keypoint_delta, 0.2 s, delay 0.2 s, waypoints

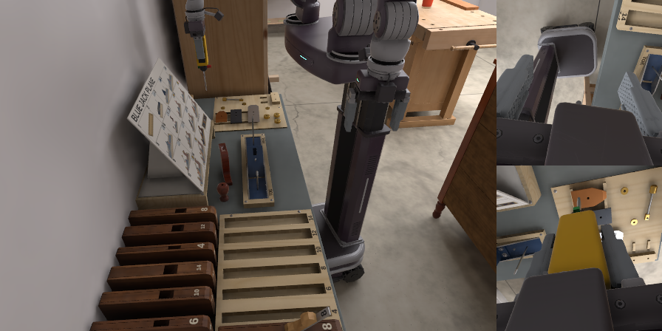R -200 412 1231, 1 100 -1, -5 1 100, 46. L 265 393 637, -1 100 1, -100 -1 4, 94. Base. Camera 716, -3 62 79, 100 5 0

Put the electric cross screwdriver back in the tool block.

R421520559498500512498500492 L500500500501500501501500499 B501499500
